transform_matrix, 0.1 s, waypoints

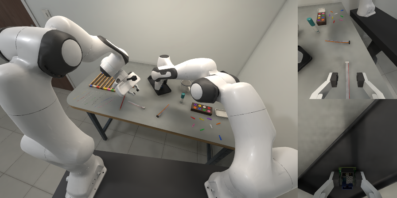R 737 11 18, 1 4 -100, 97 -26 0, 29. L 509 175 145, -34 -74 -59, -91 42 0, 36. Camera -85 10 715, 68 8 -73, 12 -99 0
right matrix: 0.258 0.966 0.012 0.737 0.965 -0.258 0.040 0.011 0.042 0.001 -0.999 0.018; gripper: 0.029
left matrix: -0.247 -0.908 -0.340 0.509 -0.532 0.420 -0.735 0.175 0.810 -0.001 -0.586 0.145; gripper: 0.036

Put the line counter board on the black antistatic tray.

right matrix: 0.257 0.966 0.012 0.737 0.965 -0.257 0.046 0.011 0.047 -0.001 -0.999 0.019; gripper: 0.044
left matrix: -0.246 -0.905 -0.346 0.510 -0.527 0.425 -0.736 0.178 0.813 0.001 -0.582 0.150
